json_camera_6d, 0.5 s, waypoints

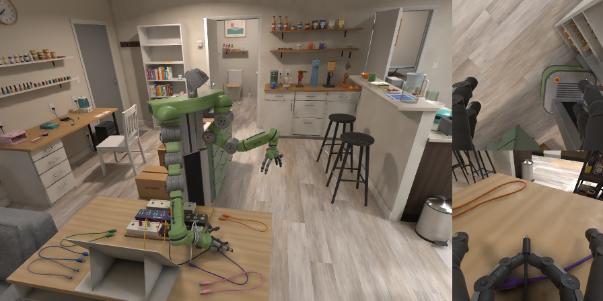R -16 464 1266, 81 29 52, 40 38 -84, 126, tips 18 -83 142, 18 82 143, -18 6 144, -18 -11 146. L 317 122 1738, 3 90 43, -79 28 -54, 126, tips 18 74 147, 18 -74 147, -18 -74 147, -18 74 147. Base. Camera 1775, -4 -90 -43
{"right": {"position": [-0.016, 0.464, 1.266], "rotation": [0.438, -0.878, -0.190, 0.398, 0.380, -0.835], "gripper": 0.126, "thumb": [0.018, -0.083, 0.142], "index": [0.018, 0.082, 0.143], "middle": [-0.018, 0.006, 0.144], "ring": [-0.018, -0.011, 0.146]}, "left": {"position": [0.317, 0.122, 1.738], "rotation": [0.606, 0.322, -0.728, -0.795, 0.285, -0.536], "gripper": 0.126, "thumb": [0.018, 0.074, 0.147], "index": [0.018, -0.074, 0.147], "middle": [-0.018, -0.074, 0.147], "ring": [-0.018, 0.074, 0.147]}, "base": [0.000, 0.000, 0.000]}

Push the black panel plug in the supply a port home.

{"right": {"position": [-0.017, 0.444, 1.257], "rotation": [0.440, -0.878, -0.191, 0.397, 0.380, -0.835], "gripper": 0.126, "thumb": [0.018, -0.083, 0.142], "index": [0.018, 0.083, 0.143], "middle": [-0.018, -0.007, 0.138], "ring": [-0.018, 0.007, 0.136]}, "left": {"position": [0.317, 0.121, 1.738], "rotation": [0.606, 0.321, -0.728, -0.795, 0.284, -0.536], "gripper": 0.126, "thumb": [0.018, 0.074, 0.147], "index": [0.018, -0.074, 0.147], "middle": [-0.018, -0.074, 0.147], "ring": [-0.018, 0.074, 0.147]}, "base": [0.000, 0.000, 0.000]}
